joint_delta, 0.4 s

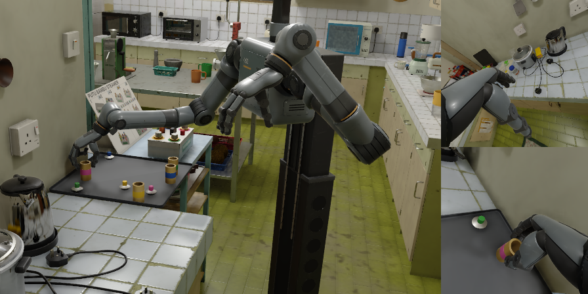R joints 15 26 -7 82 18 -57 15, 636 -362 65, 1 0 -100, 100 -9 1, 41, tips 17 18 123, 26 76 125, 6 76 125, -13 41 66. L joints -13 63 55 131 81 -102 16, 382 472 457, 0 0 -100, -100 0 0, 96, tips 17 13 122, 29 -106 123, 6 -107 125, -18 -107 121. Torso joints 799. Base. Camera 879 1476 791, -38 -87 -33, -92 38 5

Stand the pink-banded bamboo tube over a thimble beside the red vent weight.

R498500501503500499500489t500503500i499491500m500495500r500500500 L500500499501500501502500 B500500500
